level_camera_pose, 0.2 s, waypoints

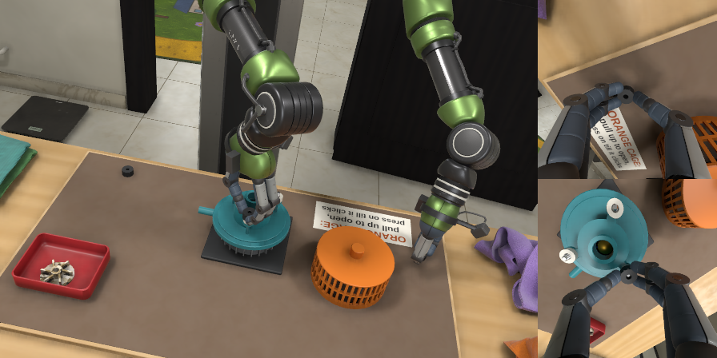R 39 613 623, 8 99 -9, 71 -12 -70, 11, tips 0 -15 145, 12 13 146, -12 14 146. L 381 711 650, 6 100 8, -55 10 -83, 12, tips 0 15 144, 12 -14 146, -12 -15 146. Base. Camera 740, 8 65 75, 99 -12 0
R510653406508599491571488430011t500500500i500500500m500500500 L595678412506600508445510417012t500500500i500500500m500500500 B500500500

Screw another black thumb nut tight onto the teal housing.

R510653406503599489518489402000t500514494i500490496m500489496 L595678413506599509445511417000t500493497i500505498m500506498
